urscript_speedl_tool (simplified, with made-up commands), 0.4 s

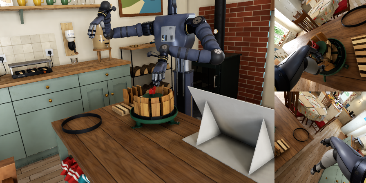R -271 65 1548, 0 100 0, -64 0 -77, 96, tips 15 -12 123, 21 106 124, 4 106 125, -13 107 122, -28 104 102. L 97 366 1272, -1 100 -2, 45 2 89, 21, tips 15 -29 124, 24 -64 125, 7 -65 125, -10 -40 65, -22 -39 58. Base. Camera 560, -2 30 95, 100 7 0

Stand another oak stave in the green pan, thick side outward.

right: speedl(in_tool([0.000, 0.000, 0.000, 0.00, 0.00, 0.00]), a=5)
right: rq_move(0)
right: set_thumb([0.000, 0.000, 0.000])
right: set_index([0.000, 0.000, 0.000])
right: set_middle([0.000, 0.000, 0.000])
right: set_ring([0.000, 0.000, 0.000])
right: set_little([0.000, 0.000, 0.000])
left: speedl(in_tool([0.204, 0.009, -0.048, -0.02, -0.01, 0.40]), a=5)
left: rq_move(199)
left: set_thumb([0.000, 0.000, 0.000])
left: set_index([0.000, 0.000, 0.000])
left: set_middle([0.000, 0.000, 0.000])
left: set_ring([0.000, 0.000, 0.000])
left: set_little([0.000, -0.003, -0.001])
set_base([0.000, 0.000, 0.000])
